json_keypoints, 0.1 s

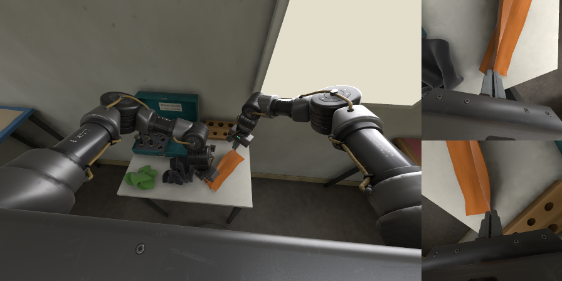R 565 -84 64, -2 15 -99, 56 82 11, 2. L 387 38 62, 2 -14 -99, -56 -82 11, 2. Base. Head 5 55. Camera 122 6 740, 57 5 -82, 9 -100 0
{"right": {"points": [568.0, -101.3, 182.8, 558.9, -92.9, 62.9, 571.2, -74.8, 65.3]}, "left": {"points": [385.1, 55.4, 180.8, 381.0, 29.0, 63.2, 393.3, 47.1, 60.8]}, "base": [0.0, 0.0, 0.000], "head": [0.086, 0.959]}

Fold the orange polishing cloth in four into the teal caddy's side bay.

{"right": {"points": [573.2, -89.3, 169.9, 566.0, -83.2, 49.9, 577.0, -66.6, 51.7]}, "left": {"points": [392.3, 59.4, 168.2, 388.3, 36.9, 50.0, 399.3, 53.5, 48.2]}, "base": [-0.1, 0.0, 0.000], "head": [0.087, 0.959]}
